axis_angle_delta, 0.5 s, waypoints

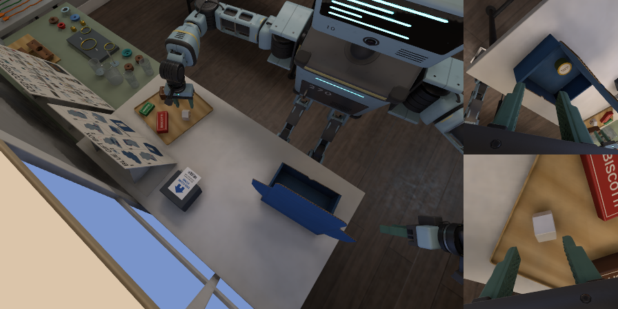R 380 -551 96, -2 0 -100, 42 -91 -1, 54. L 525 295 262, -1 -44 -90, 52 -77 37, 40. Base. Camera 789 -59 915, -34 -21 -92, -50 87 -1

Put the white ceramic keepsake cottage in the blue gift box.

right position: 0.7 -0.4 -6.8; rotation: 0.01 0.06 -1.00 1.3; gripper: 5.1
left position: 0.0 0.0 0.0; rotation: 0.79 0.18 -0.58 0.1; gripper: 4.1
base: 0.0 0.0 0.0
